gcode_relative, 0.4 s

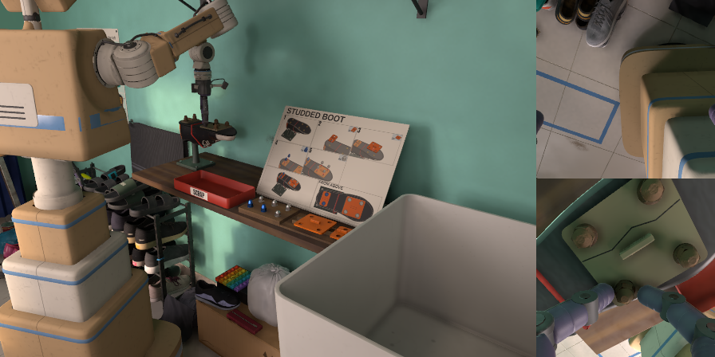R 437 -275 941, 0 0 -100, -88 -48 0, 18, tips 0 -17 146, 0 17 146. L 272 218 727, 0 0 -100, 0 -100 0, 126, tips 0 75 146, 0 -74 147. Base. Camera -911 -860 1269, 91 24 -35, 25 -97 0

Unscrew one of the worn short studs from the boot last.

T1 G91 G1 X0.4 Y0.1 Z-0.2 A0.0 B0.0 C-49.3 S19.2
T1 M100 (thumb) 0.0 -1.1 0.0
